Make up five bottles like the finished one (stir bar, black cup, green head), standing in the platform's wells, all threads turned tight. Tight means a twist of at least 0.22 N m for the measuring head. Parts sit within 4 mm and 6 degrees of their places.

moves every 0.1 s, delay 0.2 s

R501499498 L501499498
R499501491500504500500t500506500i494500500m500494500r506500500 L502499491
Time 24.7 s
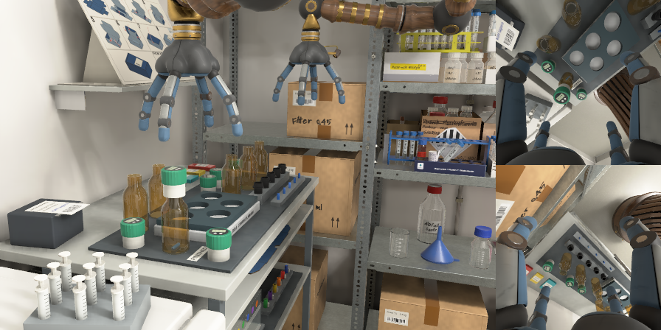C513 R554528629500600500468500405195t500390679i609500679m500609679r391500679e655464603 L472534495500600500532500595195t500610679i610500679m500390679r390500679e508471396

R497504481500509500500t500512500i489500500m500489500r511500500 L503498479
R494508466500515500500t500511500i489500500m500489500r511500500 L505497464
R492511452501522500500t500508500i489500500m500489500r511500500 L506497450e511508460
R491513445501526500500t500506500i489500500m500489500r511500500e489528479 L507496442e514507454
R490513445500526500500t500505500i489500500m500489500r511500500e491514490 L507496439e518507453
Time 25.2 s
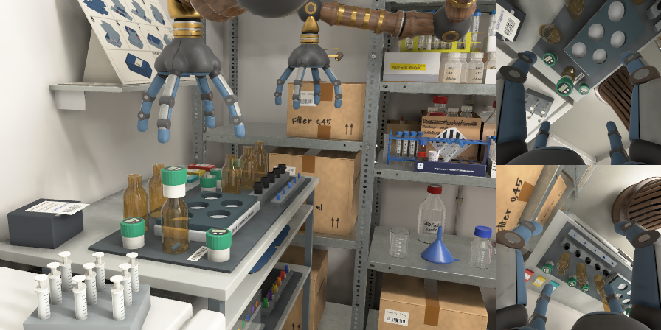C513 R552531618500600500451500413176t500402679i598500679m500598679r402500679e655469600 L473533484500600500532500595195t500610679i610500679m500390679r390500679e510473388

R492512455499521500500t500506500i489500500m500489500r511500500e492500502 L508497440e520506454
R495509468499515500500t500507500i489500500m500489500r511500500e492499502 L508497440e522504455
R498505482499509500500t500508500i489500500m500489500r511500500e493503499 L507496441e524502456
Rt500508500i489500500m500489500r511500500 L507496440e519490452
Rt500508500i489500500m500489500r511500500 L508496439499501499500e516481448
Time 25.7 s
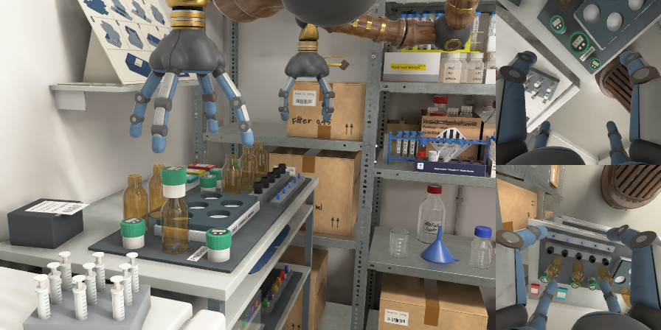C513 R547537595500600500421500439145t500414679i579500679m500579679r421500679e652477594 L477531448499600501532499595195t500610679i610500679m500390679r390500679e525478356

R501499499500500500500t500509500i489500500m500489500r511500500 L507496438e521483451
Rt500509500i488500500m500488500r512500500 L507496438e527489457
Rt500509500i488500500m500488500r512500500 L507496439e530490460
Rt500510500i488500500m500488500r512500500 L508496439e532489462
Rt500511500i487500500m500487500r513500500 L508496440e533488465
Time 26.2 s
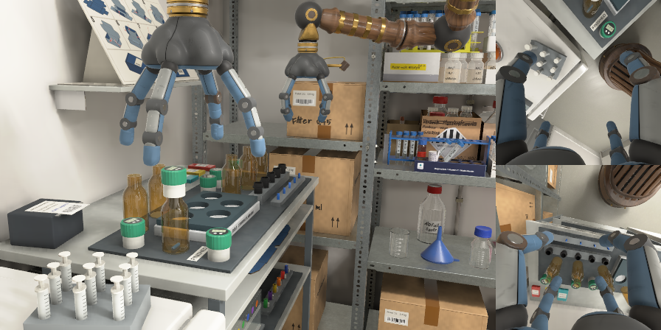C513 R547537594500600500420500439115t500428679i562500679m500562679r438500679e652478594 L481529416499600501534500594195t500610679i610500679m500390679r390500679e540471329

Rt500512500i487500500m500487500r513500500 L507496441e533487468
Rt500512500i487500500m500487500r513500500 L507496444e532487472
Rt500513500i487500500m500487500r513500500 L506497453e526488478
Rt500513499i487500499m500487499r513500499 L505498467
Rt500513499i493500499m500493499r507500499 L503498481
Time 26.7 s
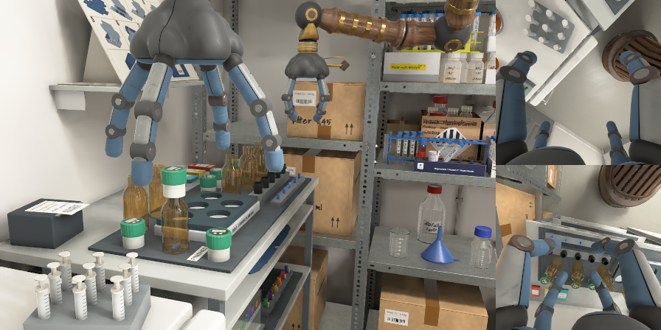C513 R548537594500600500420500439081t500444679i545500679m500545679r455500679e652477594 L485527387500600500533500594195t500610679i610500679m500390679r390500679e557466314

Rt500513500i494500500m500494500r506500500 L501499493
Rt500512500i497500500m500497500r503500500
Rt500502499i494500498m500494498r506500498
Rt500508496i484500493m500484493r516500493
Rt500502499i497500499m500497499r503500499
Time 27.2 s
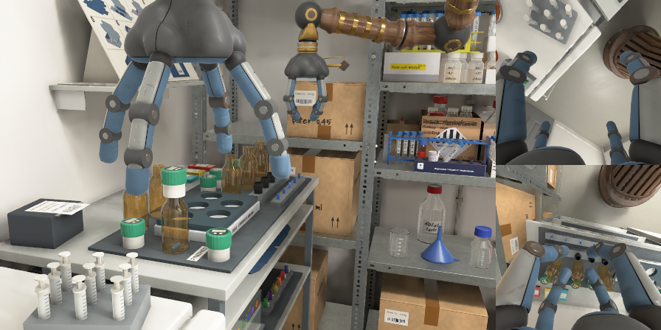C513 R547537594500600500420500439050t500464679i534500679m500534679r466500679e651477594 L485527380500600500533500594195t500610679i610500679m500390679r390500679e563464310

Rt500509498i492500497m500491497r508500497 L502499499
R503499499t500513495i486500493m500486493r514500493 L503498499
Rt500497502i508500503m500508503r492500503
Rt500493504
hold
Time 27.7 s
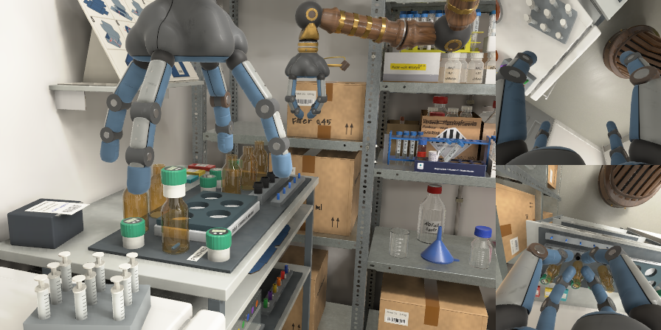C513 R548537594500600500420500439023t500475674i519500672m500518672r481500672e652477594 L486527380500600500533500594195t500610679i610500679m500390679r390500679e563464310

Ri506500502r494500502
B501500499
B507502495
R501499500 B517504487
B528506479
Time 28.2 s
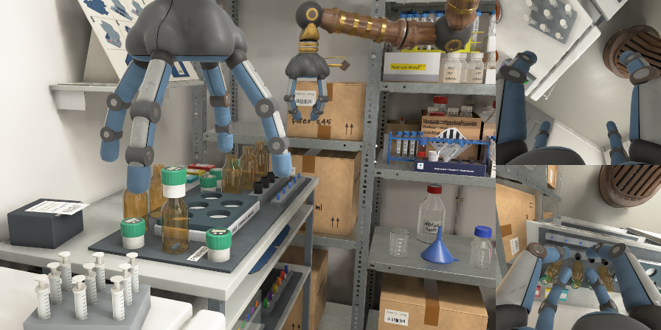C513 R548537594500600500420500440047t500466679i533500678m500533679r467500678e651477594 L485526381500600500534500594195t500610679i610500679m500390679r390500679e561464311

B537508473
B543509469
B545509467
B544509468
B539508471
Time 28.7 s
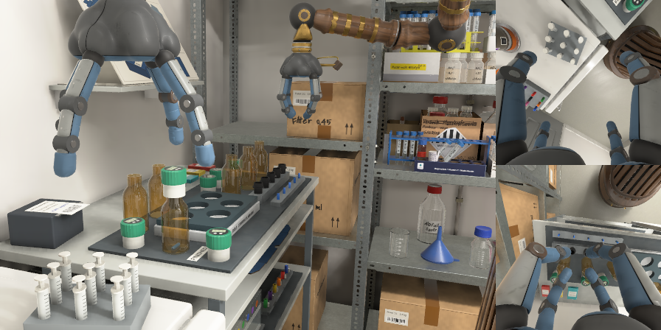C513 R542537606500600500414500448047t500466679i533500678m500533679r467500678e646477594 L457527400500600500543500590195t500610679i610500679m500390679r390500679e527464322

B532507476
B522505483
B511503491
hold
hold
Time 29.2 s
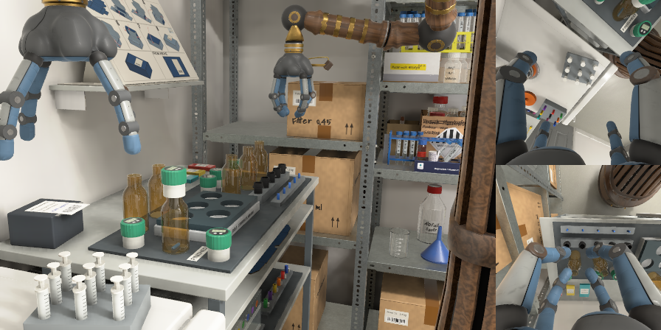C513 R540537615500600500411500455047t500466679i533500678m500533679r467500679e643477595 L439527417500600500550500586195t500610679i610500679m500390679r390500679e502463333

hold
hold
hold
hold
hold
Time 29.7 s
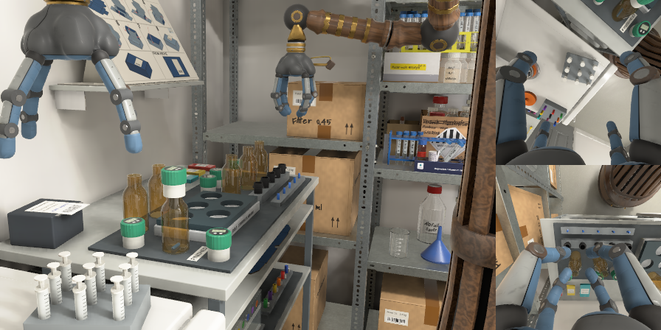C513 R541537614500600500411500455047t500466679i533500679m500533679r467500679e642477595 L440527416500600500550500586195t500610679i610500679m500390679r390500679e502464333

hold
hold
R493505503500501500500
R482513508500503500500
R470521513500507500500
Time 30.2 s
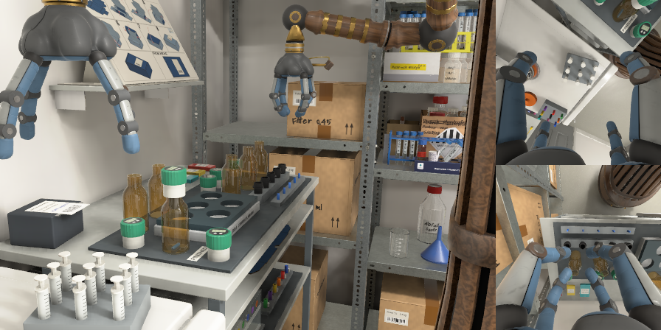C513 R539538615500600500410500456047t500466679i533500679m500533679r467500679e641478595 L440526416500600500550500586195t500610679i610500679m500390679r390500679e502464333

R462525517500510500500
R460527518501509501500
R462525517501507501500
R472518513501504501500 L502499499
R482511508502502501500
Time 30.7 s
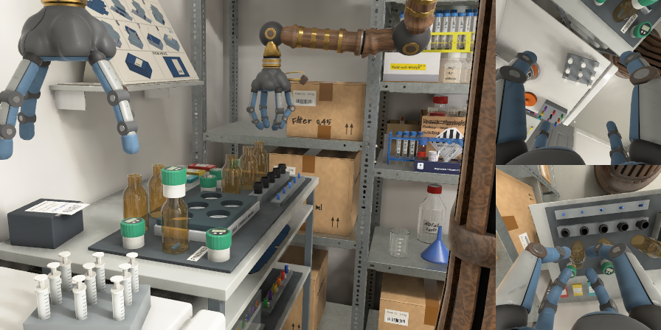C513 R521550623501600499405500468047t500466679i533500679m500533679r467500679e625480597 L439527416500600500550500586195t500610679i610500679m500390679r390500679e502464333

R492505504
hold
R501499501
R500499501500500501500
hold
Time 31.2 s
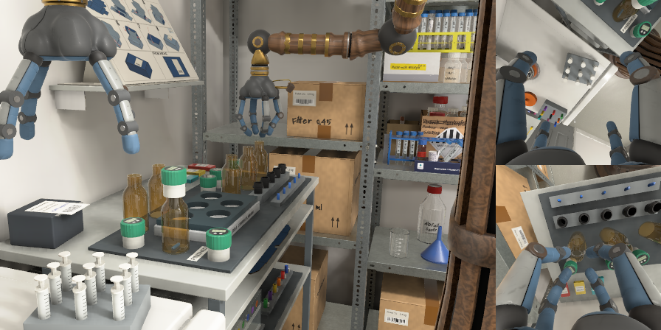C513 R514555626500600500404500471047t500466679i533500679m500533679r467500679e615480598 L440527416500600500550500586195t500610679i610500679m500390679r390500679e502464333

hold
hold
R502499499
R502501499
R503510501
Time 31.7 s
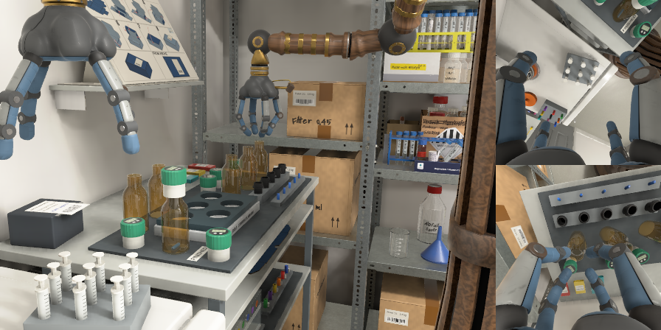C513 R514555626500600500404500471047t500466679i533500679m500533679r467500679e615480598 L439527416500600500550500586195t500610679i610500679m500390679r390500679e502464333

R503519502t500503500i498500500m500498500r502500500e497502499
R503522501t500509500i492500500m500492500r508500500e496502498
R502520500t500512500i489500500m500488500r511500500
R501512500t500508500i489500500m500489500r511500500
Rt500506498i492500497m500492497r508500497
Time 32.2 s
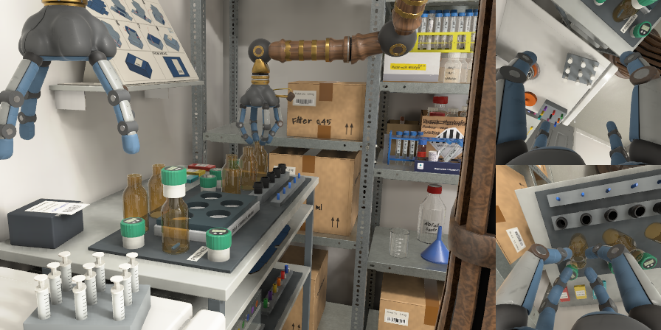C513 R515564627500600500404500471033t500474679i527500679m500527679r473500679e614481597 L439527416500600500550500586195t500610679i610500679m500390679r390500679e502463333

R502499500t500511493i485500491m500484491r515500491
Rt500518489i476500484m500475484r524500484
Rt500519488i475500484m500474483r525500484
hold
hold
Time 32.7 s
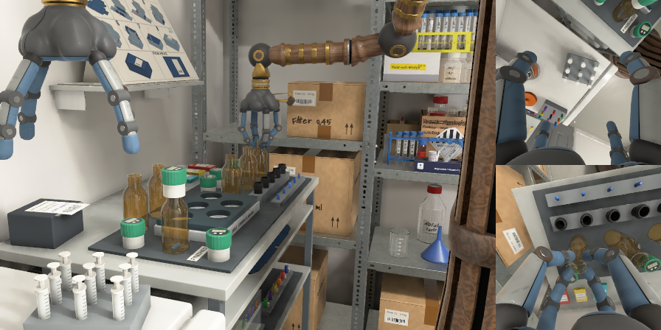C513 R515565627500600500404500471025t500478678i523500677m500523678r477500677e614482596 L439527416500600500550500586195t500610679i610500679m500390679r390500679e502464333

Rt500517490
R501498500
R500498500
hold
R501499500
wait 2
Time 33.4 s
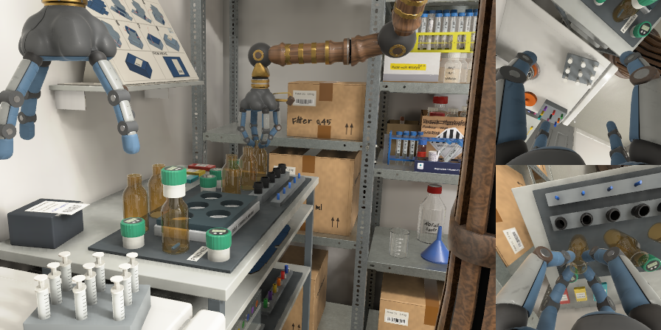C513 R514565627500600500404500471025t500478678i523500677m500523678r477500677e614482596 L439527416500600500550500586195t500610679i610500679m500390679r390500679e502463333

R502487498
R503473495500499500500
R506459491500497500500
R508449486500495500500e510488511
R508445481500493500500e509486513
R506446475499493500500e505487511
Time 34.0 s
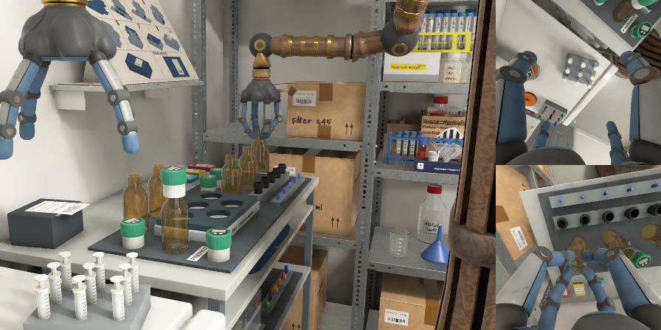C513 R516552624499600500405500468025t500478678i523500677m500523678r477500677e619479599 L439527416500600500550500586195t500610679i610500679m500390679r390500679e502464333

R502453466499493499500e499490509
R498461457499492499500e496479518
R493474448499492499500e492470525
R491485444499493499500e484481516
R489497441499494500500e478487511
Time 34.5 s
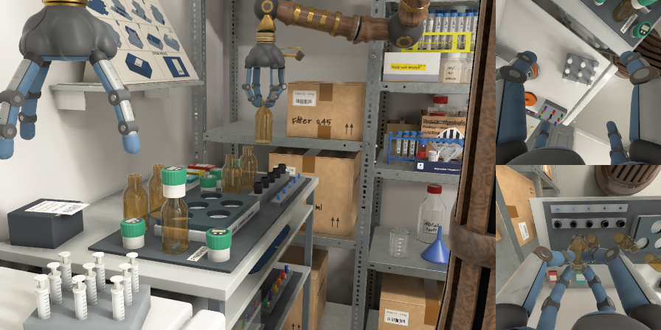C513 R517527607499600501410500456025t500478678i523500677m500523678r477500677e620469607 L439527416500600500550500586195t500610679i610500679m500390679r390500679e502464333

R487504440499495500500e473492507
R487506441499495500500e469502499
R486507441499494500500
R486508442499494500500
R486508442499495500500
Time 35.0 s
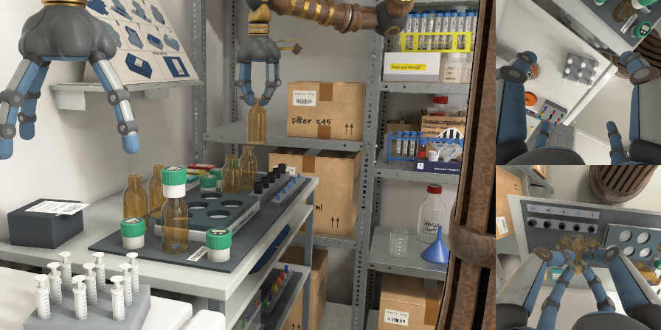C513 R511527578500600501415500447025t500478678i523500677m500523678r477500677e610467609 L439527416500600500550500586195t500610679i610500679m500390679r390500679e502464333

R486511444499494500500
R485513445499493501500
R484516446499493501500
R483518447499492500500e461509479
R482521449500491500500t500518490r524499486e460507478
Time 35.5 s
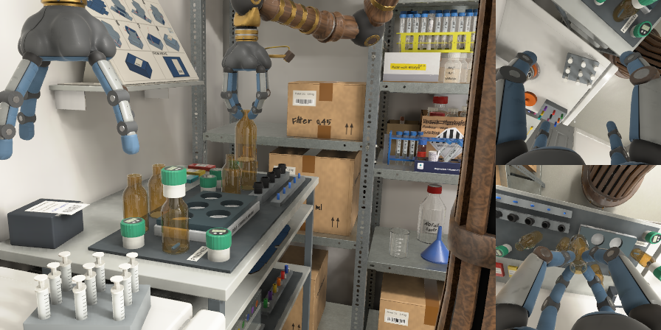C513 R501534544500600500423500437025t500478678i523500677m500523678r477500677e586476598 L439527416500600500550500586195t500610679i610500679m500390679r390500679e502464333

R482523451500491501500e463508476
R482525453499491501500e466508474
R483524458499491501500
R487519469499493502500
R492512480500495502500
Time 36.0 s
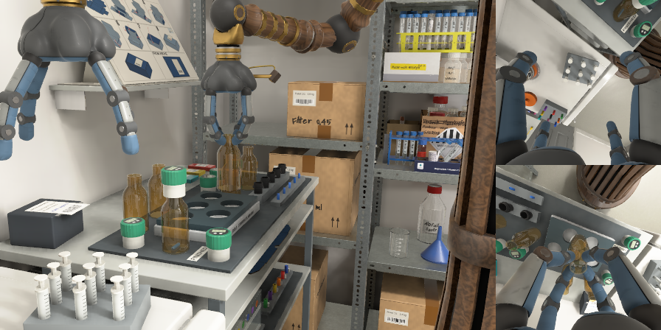C513 R492545519501600500433501426025t500478678i523500677m500523678r477500677e569480587 L439527416500600500550500586195t500610679i610500679m500390679r390500679e502464333

R496505491
R499501498499499501500
hold
hold
hold
